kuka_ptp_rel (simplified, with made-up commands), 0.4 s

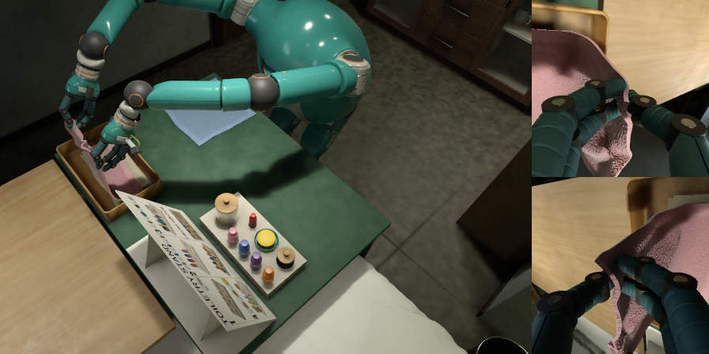R joints 132 62 -100 70 -86 51 44, 769 -218 177, 60 11 -79, -80 10 -59, 0, tips 0 -7 146, 12 3 147, -12 4 147. L joints 134 24 -98 40 -86 57 50, 782 -32 179, 60 -12 -79, 80 7 60, 0, tips 0 7 145, 12 -3 146, -12 -3 147. Torso joints 355. Base. Camera 942 719 1057, -43 -40 -81, -73 68 5

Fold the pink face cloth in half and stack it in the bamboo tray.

R: PTP_REL {A1 -2.44, A2 -1.51, A3 -0.63, A4 -1.21, A5 -2.79, A6 -3.78, A7 1.95}
R: GRIP(0.1)
L: PTP_REL {A1 -2.64, A2 -2.36, A3 -0.59, A4 -4.11, A5 -1.32, A6 -3.28, A7 -1.41}
